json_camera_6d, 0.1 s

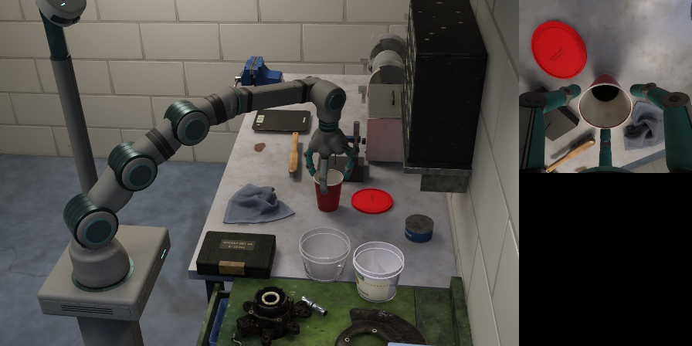R 215 16 2033, 5 84 54, -97 17 -18, 100, tips 0 -60 179, 52 30 179, -52 30 179. Camera 1236, -5 -84 -54
{"arm": {"position": [0.215, 0.016, 2.033], "rotation": [0.245, 0.517, -0.820, -0.968, 0.173, -0.180], "gripper": 0.100, "thumb": [0.000, -0.060, 0.179], "index": [0.052, 0.030, 0.179], "middle": [-0.052, 0.030, 0.179]}}

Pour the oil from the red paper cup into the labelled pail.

{"arm": {"position": [0.215, 0.016, 2.033], "rotation": [0.252, 0.516, -0.819, -0.967, 0.177, -0.186], "gripper": 0.091, "thumb": [0.000, -0.054, 0.179], "index": [0.047, 0.028, 0.179], "middle": [-0.048, 0.027, 0.179]}}
